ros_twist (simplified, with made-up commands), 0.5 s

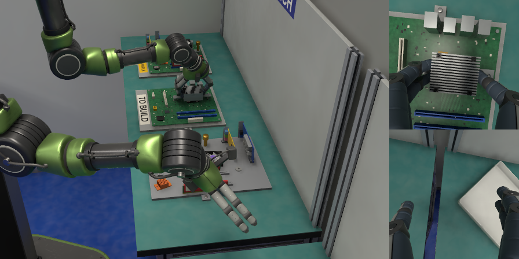R 697 -105 166, 60 13 -79, 52 -81 26, 126, tips 0 -75 146, 12 74 147, -12 74 147. L 415 541 41, -18 30 -94, 90 43 -3, 61, tips 0 40 145, 12 -38 147, -12 -38 147. Base. Camera 806 -868 920, -21 79 -58, 96 27 2

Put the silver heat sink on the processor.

right_twist: {linear: {x: 0.000, y: 0.000, z: 0.000}, angular: {x: 0.00, y: 0.00, z: 0.00}}
right_gripper: {position: 0.126}
right_thumb: {thumb_x: 0.000, thumb_y: 0.000, thumb_z: 0.000}
right_index: {index_x: 0.000, index_y: 0.000, index_z: 0.000}
right_middle: {middle_x: 0.000, middle_y: 0.000, middle_z: 0.000}
left_twist: {linear: {x: -0.001, y: 0.001, z: 0.040}, angular: {x: 0.00, y: 0.00, z: 0.00}}
left_gripper: {position: 0.070}
left_thumb: {thumb_x: 0.000, thumb_y: 0.067, thumb_z: 0.015}
left_index: {index_x: 0.000, index_y: -0.058, index_z: 0.011}
left_middle: {middle_x: 0.000, middle_y: -0.058, middle_z: 0.011}
cmd_vel: {linear: {x: 0.000, y: 0.000}, angular: {z: 0.000}}
